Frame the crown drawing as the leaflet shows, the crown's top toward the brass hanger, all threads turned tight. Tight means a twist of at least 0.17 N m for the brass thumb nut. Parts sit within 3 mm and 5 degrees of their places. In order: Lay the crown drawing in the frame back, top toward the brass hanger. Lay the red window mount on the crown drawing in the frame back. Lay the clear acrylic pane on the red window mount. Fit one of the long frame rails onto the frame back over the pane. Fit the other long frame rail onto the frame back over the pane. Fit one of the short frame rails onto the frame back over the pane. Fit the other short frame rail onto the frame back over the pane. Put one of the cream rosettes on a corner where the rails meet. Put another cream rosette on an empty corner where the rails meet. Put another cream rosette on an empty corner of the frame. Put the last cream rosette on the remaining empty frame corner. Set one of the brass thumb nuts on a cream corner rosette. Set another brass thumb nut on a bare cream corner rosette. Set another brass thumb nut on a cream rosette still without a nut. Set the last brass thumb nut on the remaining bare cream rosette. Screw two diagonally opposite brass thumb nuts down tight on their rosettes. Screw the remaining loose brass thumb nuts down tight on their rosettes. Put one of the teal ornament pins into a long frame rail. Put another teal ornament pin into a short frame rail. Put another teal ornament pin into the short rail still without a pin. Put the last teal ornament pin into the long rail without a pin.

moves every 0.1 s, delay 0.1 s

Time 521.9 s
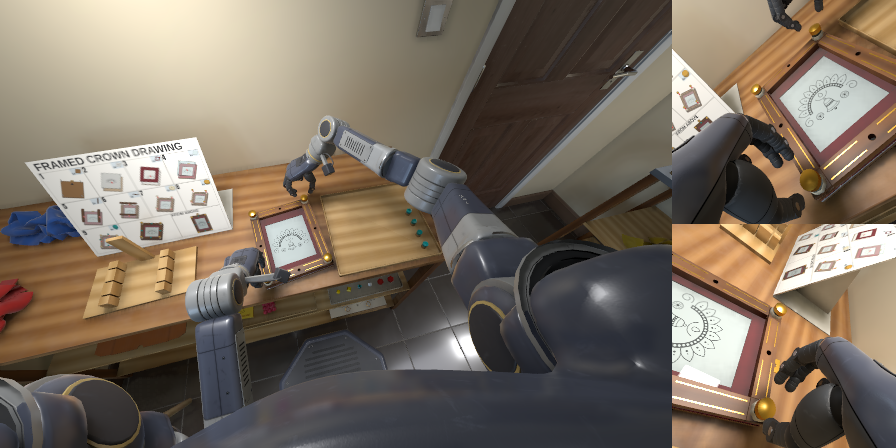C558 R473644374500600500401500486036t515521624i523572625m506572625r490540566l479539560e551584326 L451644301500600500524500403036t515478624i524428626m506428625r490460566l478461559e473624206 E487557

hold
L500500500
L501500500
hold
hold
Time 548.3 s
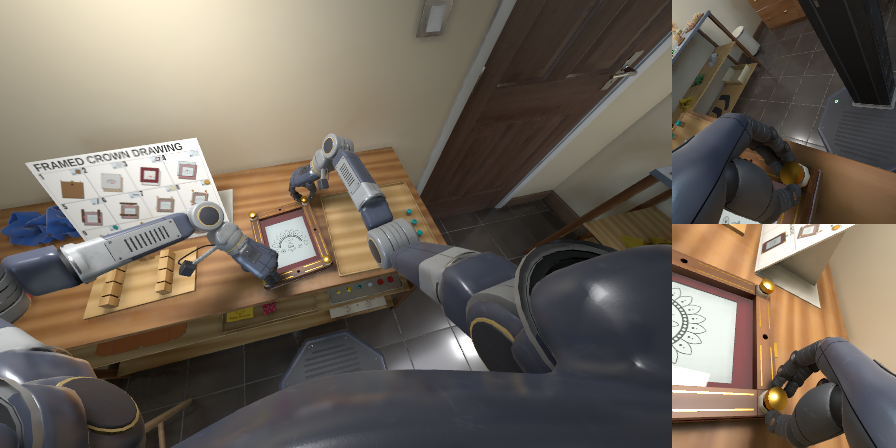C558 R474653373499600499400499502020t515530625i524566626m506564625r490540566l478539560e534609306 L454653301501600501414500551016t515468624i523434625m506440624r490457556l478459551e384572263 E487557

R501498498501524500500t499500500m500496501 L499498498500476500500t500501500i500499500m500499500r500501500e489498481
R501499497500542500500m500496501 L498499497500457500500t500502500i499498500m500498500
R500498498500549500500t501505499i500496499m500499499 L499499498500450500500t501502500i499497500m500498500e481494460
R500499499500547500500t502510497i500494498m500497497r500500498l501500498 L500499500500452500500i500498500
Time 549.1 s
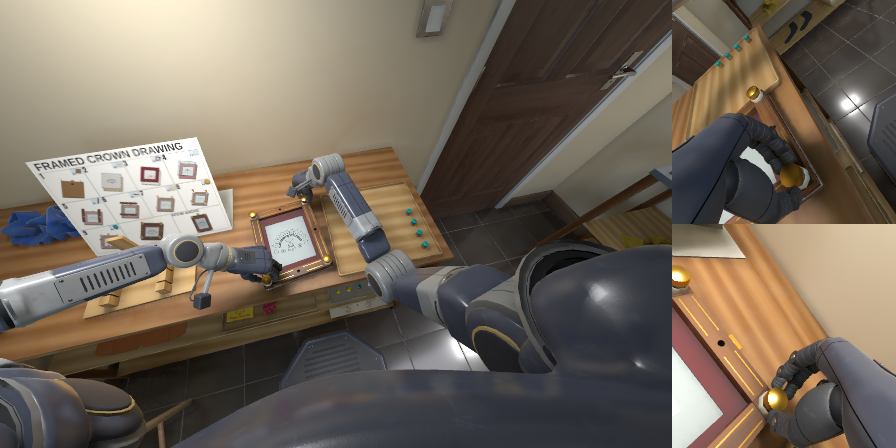C558 R474653374499600500435499576017t514531624i524564625m507561624r490540563l479540557e533620292 L453653301500600500405500469022t515472624i523433626m506437624r490458556l478459551e378565250 E487557

R499498500500519500500t504512497l500500498e488500492 L500499499501481500500
R499498500501518500500r500500497l500500498 L501500499500482500500e504477514
R499498500501516500500e485498493 L502500498500484499500
R499498501500515500500r500501497l500501498 L503499498500486499500m500498501r500500501l500501501
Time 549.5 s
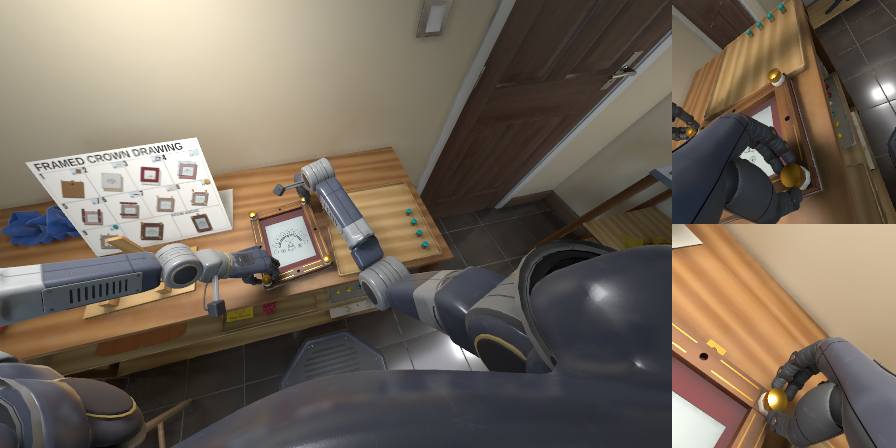C558 R474653374499600500458500591017t514530624i524564625m506560624r490540560l479540555e530621289 L453653301500600501417500444022t515472624i523433626m506437624r490458556l478459551e379555255 E487557

R498498500500515500500 L501499499500486500500
R498498500501514500500 L500500500500485500500m500498500
R499499501500514500500r500501498l500501498 L501500501500485500500r500500501
R499498501500514500500 L501499501500486500500
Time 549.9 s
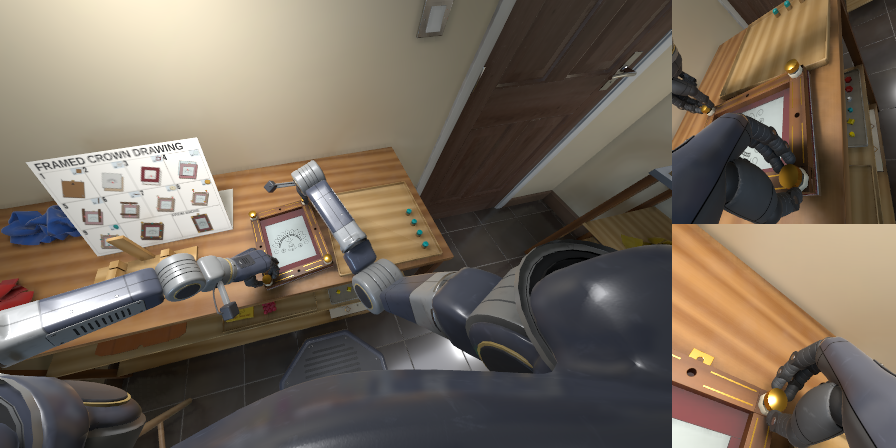C558 R474653374499600500479500598017t514530625i524564625m506560624r490541558l478541553e526620287 L453653301501600500431501428023t515472624i523433626m506435625r490458557l478460552e377570241 E487557

R499498501500514500500 L501499500500486501500t501498499
R499499501500523500500i499495499r499502499 L501500499500477501500
R499499501500536500500 L501500499500465500500
R499498501500543500500t505514496m501499500 L501499500500457500500t501501501i500505500m500503501r500502508l501501507
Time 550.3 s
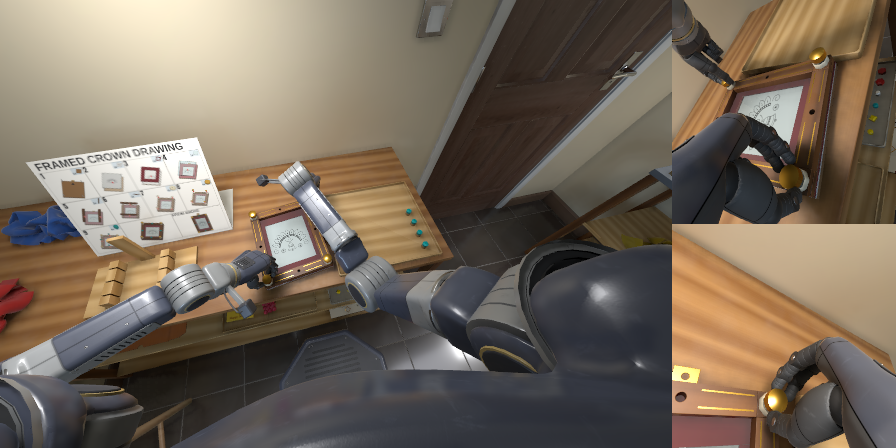C558 R474653374499600499503501600017t514530625i524563625m506560624r490542556l478541551e522619287 L453653301500600500450500414023t515472624i523433626m506435624r490458558l478460552e381587228 E487557

R500498501500544500500 L502499501500455500500t501502501
R500499502500544499500 L502499501500456500500i500506500m500504501r500501507l501501506
R500498502500532499500 L501499500500469501500i500506500m500505500
L502500500500486501500i500506500m500505500l500500501
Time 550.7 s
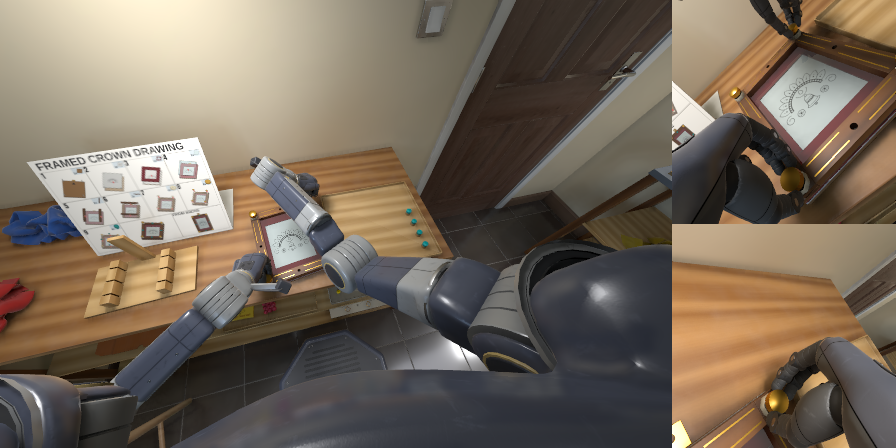C558 R474653374499600500562501578017t514529625i524563625m506561624r490543556l478542551e510607294 L453653302501600501513501401023t515475625i523438626m506437625r490460565l479461559e403614218 E487557

R501498501500503500500 L501501499i500501500m500505500
Lm500505500
Lm500505500
Lt500494499i500506499m500502499
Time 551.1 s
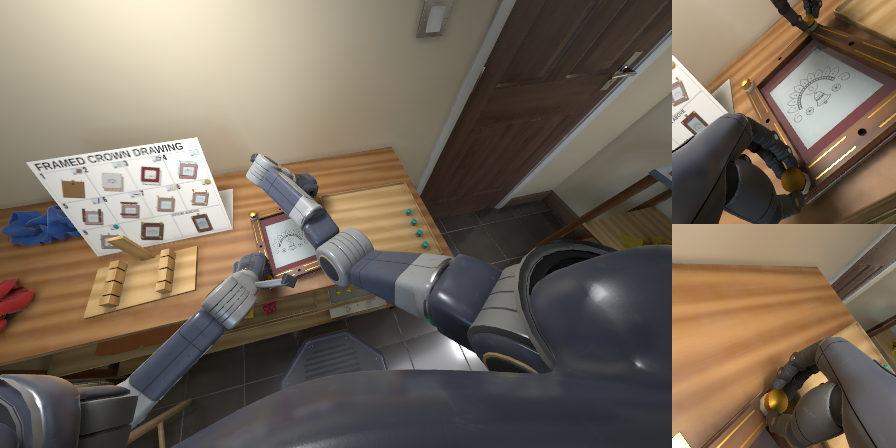C558 R474653374499600500572501570018t515529625i524563625m506561625r490543556l478542551e508603296 L453653302500600501525501403020t515476625i524439626m506443626r490460566l479461560e407617218 E487557

Rt505513497i499497499 L502501498499501500500t500490498i499508498m500503498r500500498l500500498
R500499500500486500500t502506499i500499500m500499500 L503501498499515500500t501486497i499510497m499505496r500500497l501500497
R500499500501467500500t500499500i500501500m500501500 L502501498500533500500
R500499500501456500500t499498500i500502500m500502500 L502501498500544500500m499506497r500500497l501499497
R501499500500453500500t499497500i500503500m500503500 L502501497500547500500r500500497
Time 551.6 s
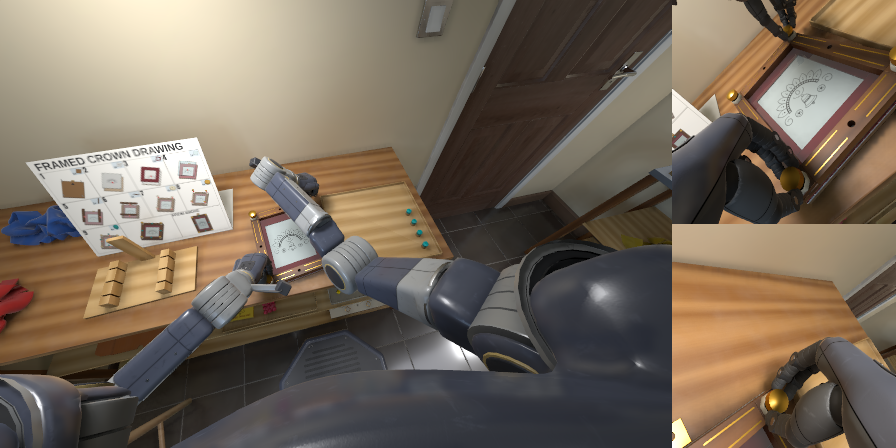C558 R474653374499600500554501584019t515528625i524564625m506561625r490543556l478542551e512609292 L453653301500600500502500400017t515473624i525440626m506443625r490460564l479461557e399611218 E487557

R501499500501454500500i500503500m500503500e524521487 L501500497500546500500l500500498
R501499499501465500500t500498500i500501500 L501499498500535500500t501490497r500500497l500500498
R501498498501478500500 L500499498500522500500
R501498498501484500500m500501500r500499502l500500502 L500500498500516500500i497511496r500499497l500499498
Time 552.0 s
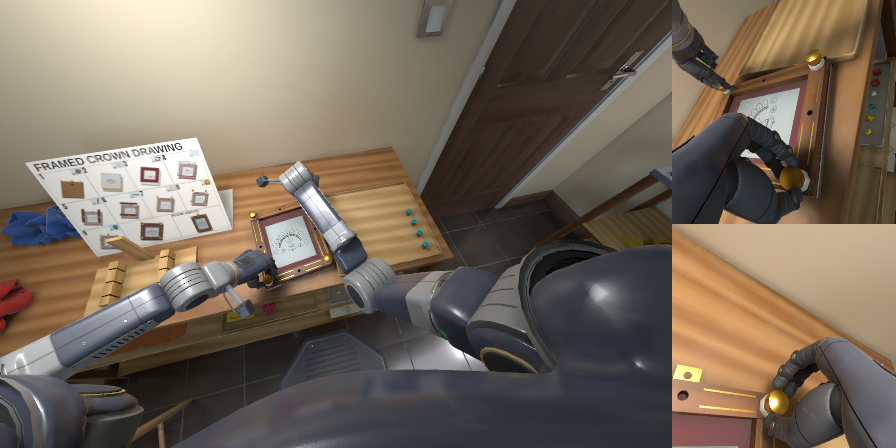C558 R474653374499600500494500600025t514526625i524567625m506565625r490543556l478542551e522619286 L454653301500600500443500418017t515472624i525439626m505442625r490460561l479460555e380583231 E487557

R501499498500485500500t500500499i500501500m500502500r500498504e510503504 L500500498500515500500
R501500499500486500500t500501499i500501500r500499503l501498505 L500500497500515500500
R501500500500486500500r500499506l500499503e512501507 L500500497500515500500t500490498i498510497r499499498l500499498e503452540
R501499499500485500500l501497504e508500505 L500500497500515500500e509450544
